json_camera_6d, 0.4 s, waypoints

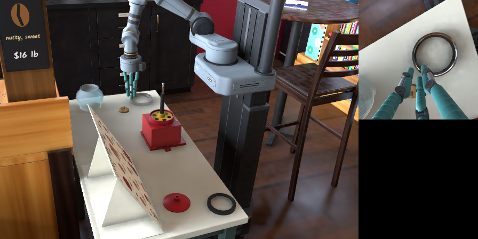R -237 -124 1916, -5 86 50, 81 -26 53, 21. Camera 920, 6 -86 -50
{"arm": {"position": [-0.237, -0.124, 1.916], "rotation": [-0.590, -0.431, 0.683, 0.806, -0.263, 0.530], "gripper": 0.021}}

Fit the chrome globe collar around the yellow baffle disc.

{"arm": {"position": [-0.239, -0.105, 1.920], "rotation": [-0.597, -0.435, 0.674, 0.799, -0.251, 0.546], "gripper": 0.021}}
